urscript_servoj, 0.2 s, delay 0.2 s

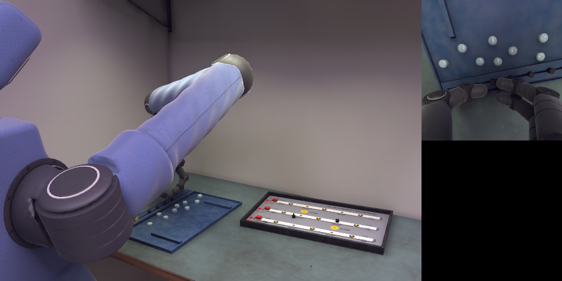R joints 109 7 -115 82 -71 21 8, 834 86 36, 0 -1 -100, -92 39 0, 15, tips 0 -20 159, 15 18 160, -15 18 160. Torso joints 540. Base. Camera -411 -719 635, 86 44 -26, 44 -90 -3
servoj([1.8969, 0.1156, -1.9995, 1.4302, -1.2383, 0.3673, 0.1343])
rq_move(229)
set_thumb([0.000, -0.020, 0.159])
set_index([0.015, 0.018, 0.160])
set_middle([-0.015, 0.018, 0.160])
set_torso([0.540])
set_base([0.000, 0.000, 0.0000])

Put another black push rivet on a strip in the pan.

servoj([1.8924, 0.1161, -1.9992, 1.4332, -1.2354, 0.3620, 0.1373])
set_thumb([0.000, -0.019, 0.159])
set_base([0.000, 0.000, -0.0001])
